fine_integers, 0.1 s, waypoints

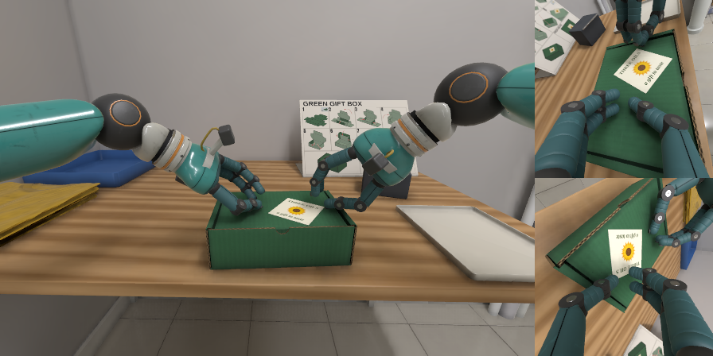R 590 -104 102, 38 60 -71, 35 61 71, 14, tips 0 -16 146, 12 15 147, -12 15 147. L 600 24 93, 36 -72 -60, -91 -13 -39, 11, tips 0 15 145, 12 -14 146, -12 -14 146. Base. Head 0 18. Camera 201 0 260, 95 0 -31, 0 -100 0
59044,-10428,10216,7159,26163,10803,1364,0,-1576,14559,1151,1479,14701,-1152,1516,14665,60012,2415,9332,17902,-18809,12400,1099,0,1453,14525,1151,-1358,14621,-1151,-1355,14624,0,0,0,-9,3152

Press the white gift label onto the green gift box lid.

59259,-11247,9805,6600,26642,11227,1336,0,-1512,14488,1152,1472,14705,-1151,1506,14637,59818,2384,8312,17956,-18851,12241,2266,0,2595,14815,1151,-1389,14632,-1151,-1430,14705,81,-47,-2,-9,3225
